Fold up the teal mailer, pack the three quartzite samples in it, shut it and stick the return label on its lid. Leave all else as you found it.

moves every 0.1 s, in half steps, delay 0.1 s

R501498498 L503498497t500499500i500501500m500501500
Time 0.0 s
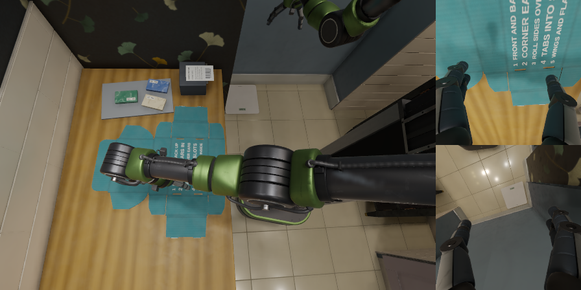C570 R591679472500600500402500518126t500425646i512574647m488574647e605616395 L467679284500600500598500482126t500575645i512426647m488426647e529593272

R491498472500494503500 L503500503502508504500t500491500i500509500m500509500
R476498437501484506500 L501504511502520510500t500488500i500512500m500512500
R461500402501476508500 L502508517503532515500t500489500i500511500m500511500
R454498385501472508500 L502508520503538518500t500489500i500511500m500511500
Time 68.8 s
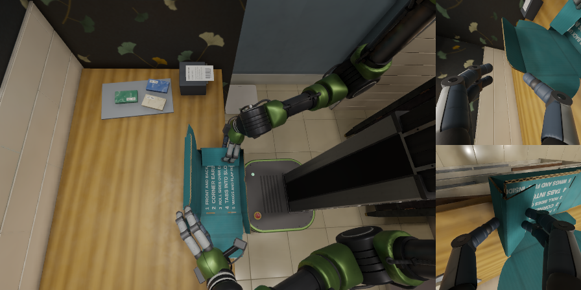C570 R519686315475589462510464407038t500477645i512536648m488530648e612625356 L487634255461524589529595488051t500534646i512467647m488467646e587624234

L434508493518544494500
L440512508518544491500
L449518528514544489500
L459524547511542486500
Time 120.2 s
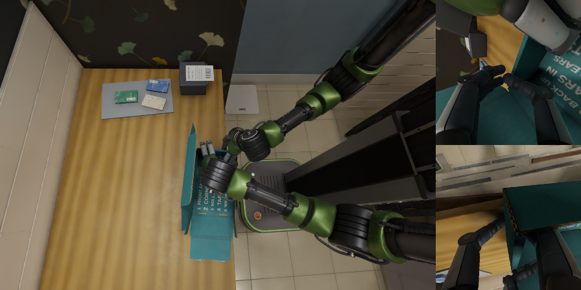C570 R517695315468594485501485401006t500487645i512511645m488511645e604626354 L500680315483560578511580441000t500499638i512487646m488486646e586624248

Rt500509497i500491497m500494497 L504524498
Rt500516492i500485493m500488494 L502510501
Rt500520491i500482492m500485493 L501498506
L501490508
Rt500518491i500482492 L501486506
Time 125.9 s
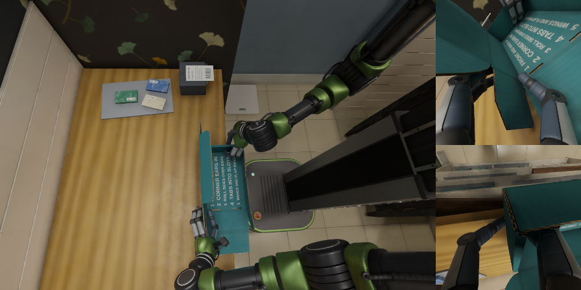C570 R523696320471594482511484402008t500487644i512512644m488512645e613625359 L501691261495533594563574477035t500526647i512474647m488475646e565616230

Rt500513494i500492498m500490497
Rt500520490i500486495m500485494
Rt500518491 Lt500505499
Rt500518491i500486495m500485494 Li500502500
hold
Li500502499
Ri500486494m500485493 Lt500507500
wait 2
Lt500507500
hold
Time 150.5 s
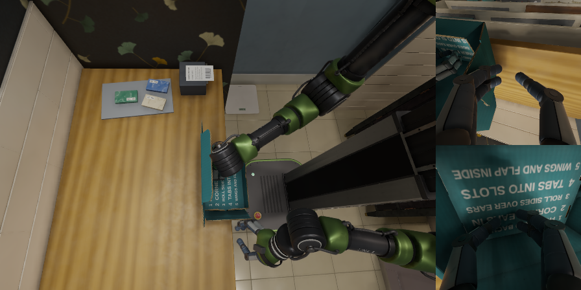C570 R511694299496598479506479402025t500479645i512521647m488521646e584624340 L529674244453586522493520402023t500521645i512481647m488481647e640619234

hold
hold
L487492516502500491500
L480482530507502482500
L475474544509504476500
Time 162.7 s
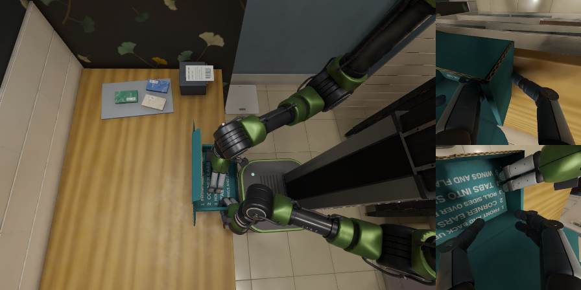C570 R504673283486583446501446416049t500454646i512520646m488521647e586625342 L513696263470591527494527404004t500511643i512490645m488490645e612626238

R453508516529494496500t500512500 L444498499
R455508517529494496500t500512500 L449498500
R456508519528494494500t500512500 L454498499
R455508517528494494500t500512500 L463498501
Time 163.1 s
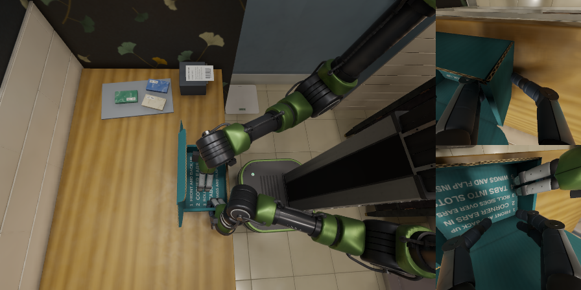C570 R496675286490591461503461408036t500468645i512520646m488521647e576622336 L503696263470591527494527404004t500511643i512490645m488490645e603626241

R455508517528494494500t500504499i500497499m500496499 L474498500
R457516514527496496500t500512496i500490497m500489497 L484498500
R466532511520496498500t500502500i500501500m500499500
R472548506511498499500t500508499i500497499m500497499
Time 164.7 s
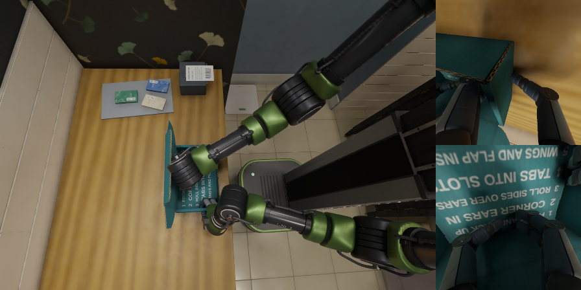C570 R482696290494597478505478402020t500484642i512521647m488521647e558612326 L500696263469591527494526404004t500511644i512490645m488490645e600626242

Rt500489506
Rt500488507
Rt500487507
Rt500486507
Rt500484507 L498502499500500500500
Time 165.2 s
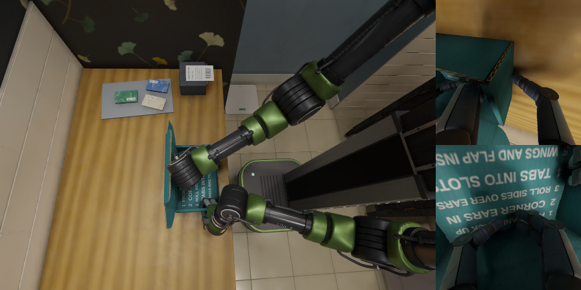C570 R482695290494597479505479402021t500483643i512521647m488521647e558612326 L500696263469591527494526404004t500511644i512490645m488490645e599626242

Rt500484507
Rt500483506
Rt500482506 Li500516492m500517491
Rt500482505 L496502499
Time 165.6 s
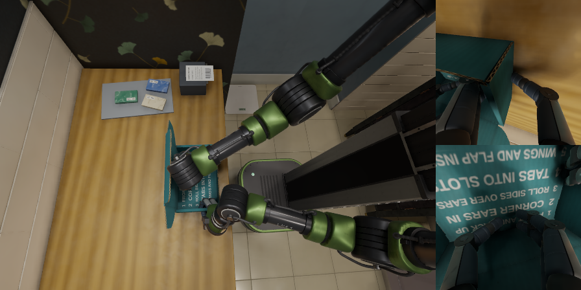C570 R482695290494598479505479402022t500482645i512521647m488521647e557612326 L500696263469591526495526404004t500511644i512490645m488490645e599626242

Rt500481505
Rt500480505
Rt500480505
Rt500480505
Rt500479505 Lt500487495i500514494m500515493
Lt500489496i500512495m500513494
Rt500478505 L498500499t500495498i500506497m500506497
L500496500501500498500t500499500i500501500m500501500
Rt500478505 L502494501t500501500i500499500m500499500
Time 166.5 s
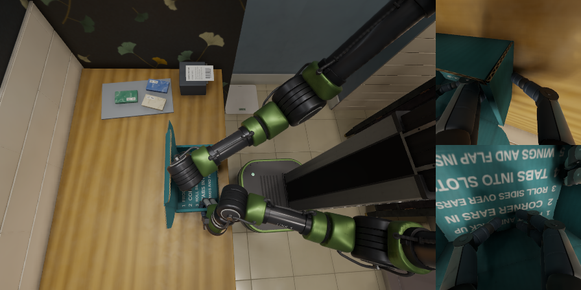C570 R482694289494598479505479402024t500480645i512521647m488521647e557612326 L500695263469591526495526404006t500512644i512489646m488489645e599626242

Rt500477505 L500492500t500500499i500501500m500501500
L499492502t500500499i500500499m500500499
Lt500502499i500498499m500498499
Rt500477504 Lt500507501i500492500m500492500
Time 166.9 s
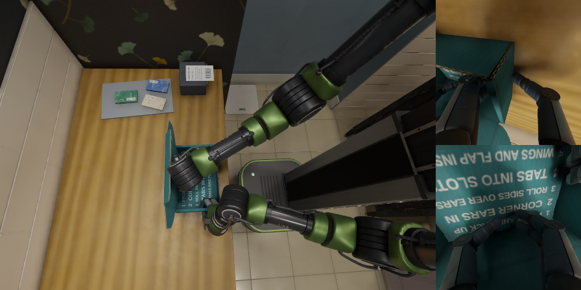C570 R482694289494598479505479402024t500479645i512521647m488521647e557612326 L500694263469591527495527404009t500514644i512488646m488488645e600626242

Lt500509501i500490501m500490501
Rt500476504 Lt500506501i500493501m500493501
R503538503 Li500497501m500497501
L496482499500500497500t500500501
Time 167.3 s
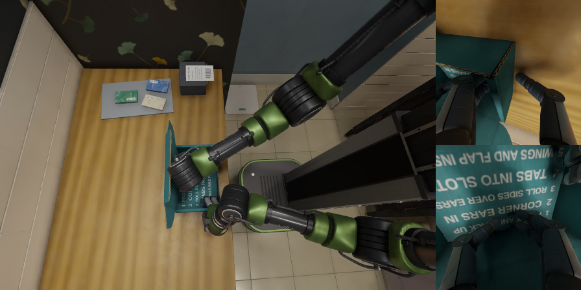C570 R482694289494597479505479402025t500478645i512521647m488521647e557612325 L500694263469591527495527404025t500522645i512479646m488480646e600626242

L494452498501498493500
L494424498502498488500
L494410495503498487500
L486422479506500487500
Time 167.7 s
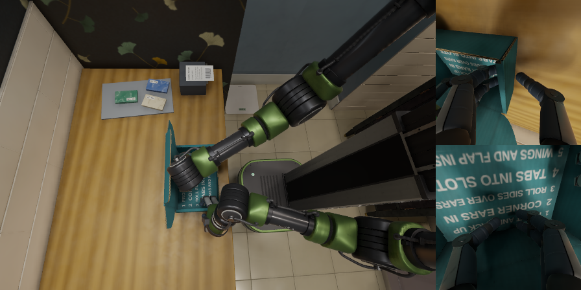C570 R482694289494598479505479402025t500478645i512521647m488521647e557612325 L500683262473592527497528404026t500522646i512479647m488479646e598626242

L472450452506502487500
L458474428507502485500
L450486416505502484500
L448490412505500484500
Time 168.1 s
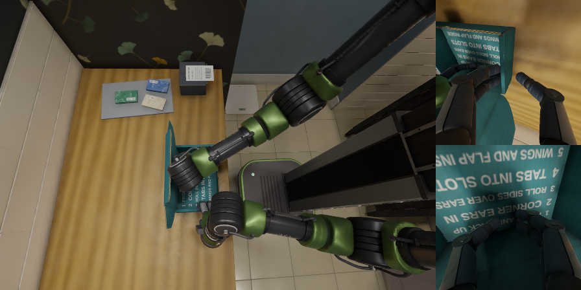C570 R482694289494597479505479402025t500478645i512521647m488521647e557612325 L496676252481593531498532405026t500522646i512479647m488479646e591625242

L448492412505500484500
L436488420504500483500
L413480432502500478500
L391480453501500480500
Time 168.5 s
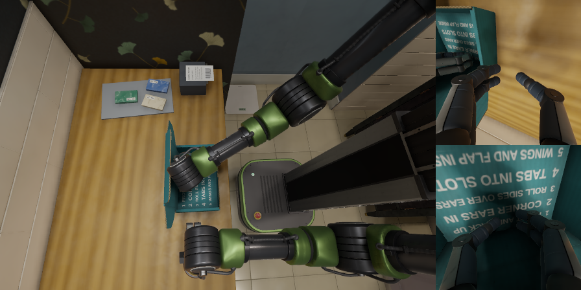C570 R482694289494597479505479402025t500478645i512521647m488521647e557612325 L486674238491593534502535406026t500522646i512479647m488479646e576622239

L376488474501500483500t500501500
Rt500476504 L389498503504500488500i500499500m500499500
L417502533511500493500
L450506555514500499500t500504500i500496500m500496500
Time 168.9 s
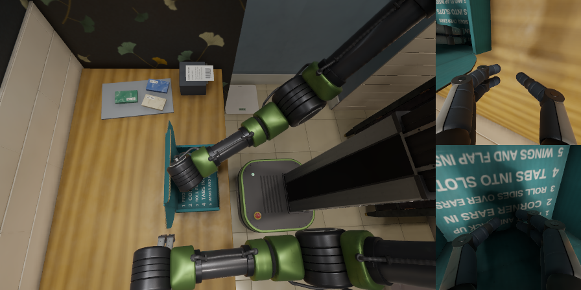C570 R482694289494598479505479402025t500478645i512521647m488521647e557612325 L470672236498593536504537407027t500522646i512478647m488479646e554611237

L480506563514500501500t500501500i500499500m500499500
L506506553512500502500t500504500i500496500m500496500
L531506535t500501500i500499500m500499500
L543506517t500505500i500495500m500495500
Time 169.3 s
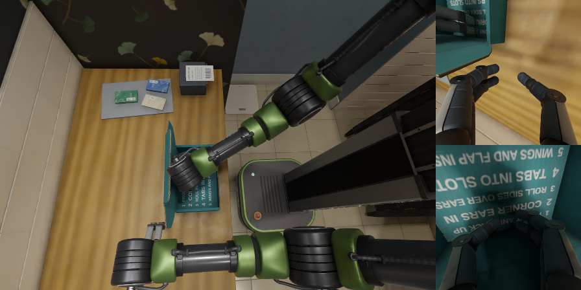C570 R482694289494598479505479402025t500478645i512521647m488521647e557612325 L468673246498590544504544410034t500526646i512475647m488475646e554611239

L545506505502500504500t500501500i500499500m500499500
L540508502501500506500t500506500i500493500m500494500
L536508501500500510500t500502500i500497500m500499500
L532510505500500513500t500507499i500491499m500493500
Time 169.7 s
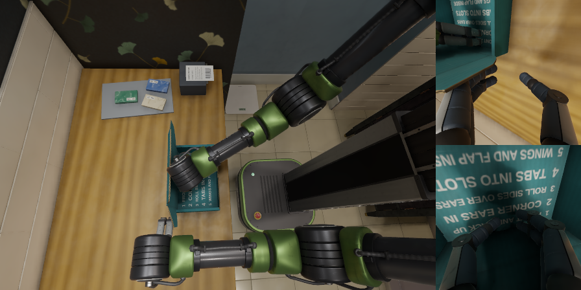C570 R482694289494598479505479402026t500478645i512521647m488521647e557612325 L475673246495590544503544410043t500530646i512470647m488471647e563616239

L531510510500502516500t500501499i500497499m500499500
L535508518499502517500t500505500i500491499m500494500
L540506527499502517500i500492500m500496500
L543504540499500517500i500492500
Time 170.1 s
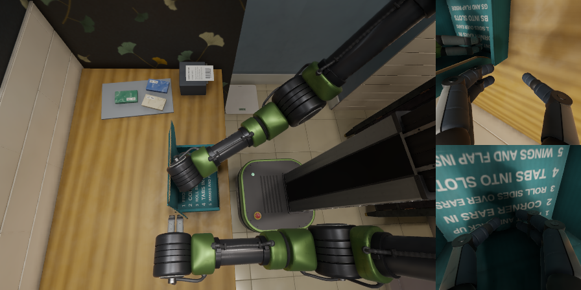C570 R482694289494598479505479402026t500478645i512521647m488521647e557612325 L480674248488589544499544410050t500534645i512466646m488467647e574621240

L540500556499500514500
L522498565498500512500
Rt500477504 L497496570i500496501
L468498564i500502501
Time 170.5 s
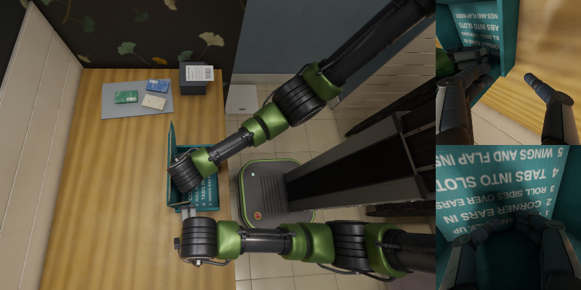C570 R482694289494598479505479402026t500478645i512521647m488521647e557612325 L486673256480588543496543410055t500536646i512460646m488468646e583623242

L446500557i500504500m500496500
L446502541i500505500
L463502524m500494501
L481502510502500501500
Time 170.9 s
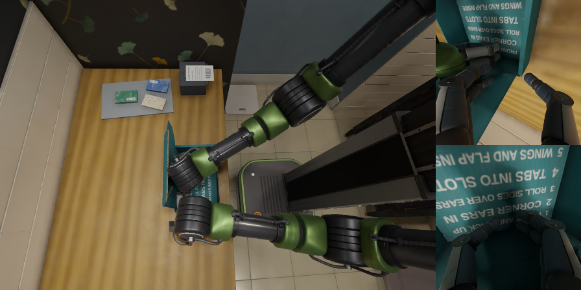C570 R482694289494598479505479402026t500478645i512521647m488521647e557612325 L480673265480588543495543410054t500536646i512464646m488467646e576621245

Lm500495501
hold
L494504501
Rt500478504
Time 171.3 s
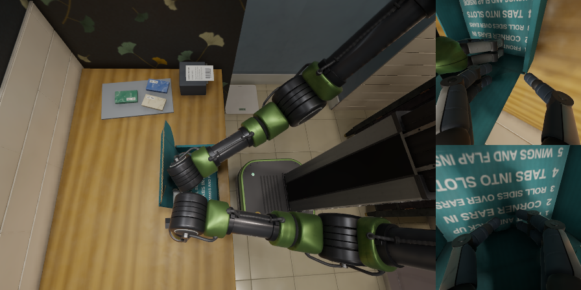C570 R482694289494598479505479402026t500478645i512521647m488521647e557612325 L479673266479588544495544410055t500536646i512465647m488464647e576621245

L494504501498500499500
hold
Lm500498500
hold
Lm500499500
hold
hold
hold
Lm500499500
Rt500478505 Lm500501500
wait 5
L500504497m500501500
L522504482
L542504464m500502500
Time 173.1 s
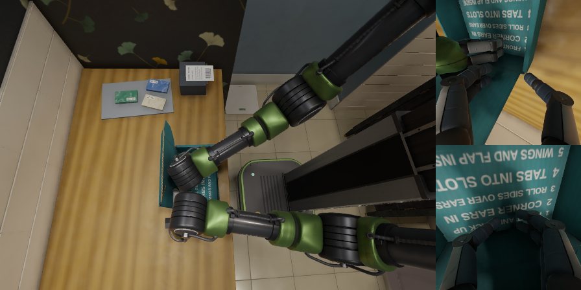C570 R482694289494598479505479402025t500479645i512521647m488521647e557612326 L480673265479588543495543410055t500536646i512465647m488464647e577622244

L543506444500500497500
L533508431501500496500
L521508424501500493500
Rt500477504 L517508429
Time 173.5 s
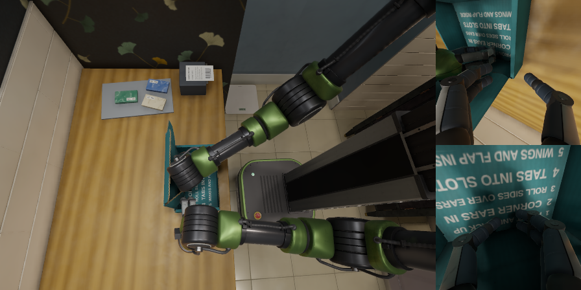C570 R482694289494597479505479402025t500479645i512521647m488521647e557612326 L487673256480588544495544410054t500536646i512465647m488465647e583624241

L509506451m500499500
hold
hold
hold
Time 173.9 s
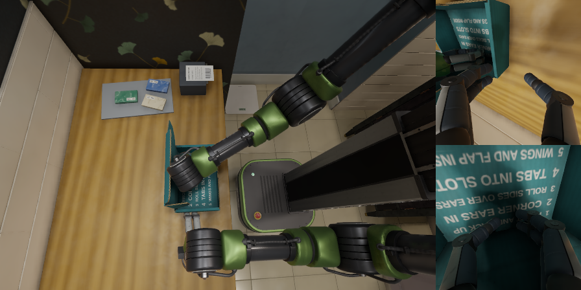C570 R482694289494598479505479402025t500478645i512521647m488521647e557612325 L489674248482588544496544410054t500536646i512465647m488465647e585624240

hold
hold
R503530503
R503520503 L502502501
R503512503t500477504 L534502499
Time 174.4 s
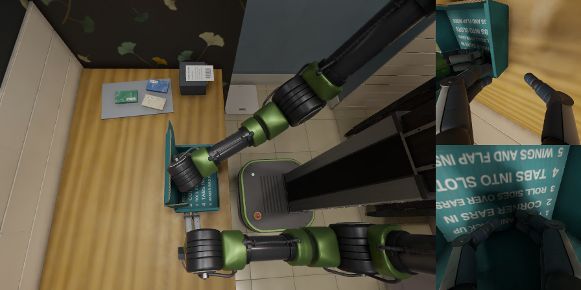C570 R482694289494597478505479402026t500478645i512521647m488521647e557612326 L489674248482588544496544410054t500536646i512465647m488465647e585624240

R503502505 L568502501498500499500t500499500
R503490505 L572498520496498499500t500495499i500504499m500504499
R507474508t500482503 L553494543492498501500t500497500i500503500m500503500
R521444512497498500500t500488501 L533492561487498503500t500499500i500501500m500501500
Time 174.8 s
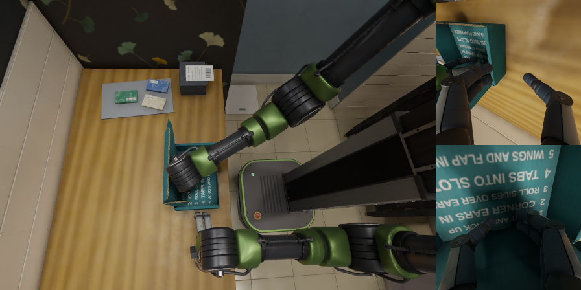C570 R482692289495597478505478403042t500462649i512521647m488521647e559614327 L498674250482589542497542409049t500533645i512467646m488467646e595626241

R532414518t500502499 L523494567487498503500t500493499i500505500m500505500
R539414544496496505500t500516497 L523494567487498503500t500497500i500503500m500503500
R535430575497496507500t500518497 L521494566487498503500t500496500i500505500m500505500
R528448602494498511500 L520494565487498503500t500497500i500504500m500505500
